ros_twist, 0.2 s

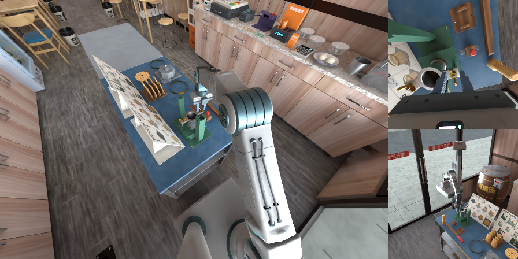R 277 604 943, -2 -1 -100, 98 -20 -2, 32. Base. Head 56 59. Camera -38 207 1533, 29 43 -85, 83 -56 0

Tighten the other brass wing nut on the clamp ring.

twist: {linear: {x: 0.002, y: 0.001, z: -0.017}, angular: {x: 0.00, y: 0.00, z: 0.00}}
gripper: {position: 0.032}
cmd_vel: {linear: {x: 0.000, y: 0.000}, angular: {z: 0.00}}
head: {pan: 0.00, tilt: 0.00}
